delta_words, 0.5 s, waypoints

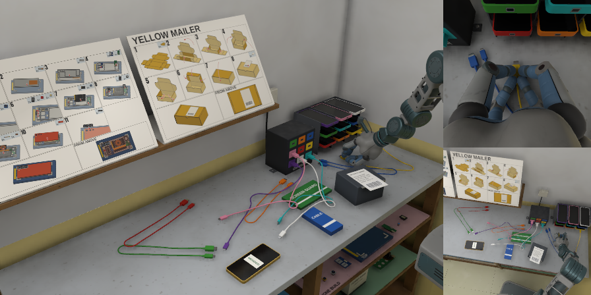R 484 834 1478, -45 72 54, 87 49 7, 10, tips 0 -17 158, 16 0 157, 0 13 155, -13 0 155. Base. Camera 854, -1 47 88, 100 1 0

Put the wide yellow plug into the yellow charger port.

R down 2 near 1 tipaway 0 open 12t500500500i501500500m500512505r488500505 B500500501
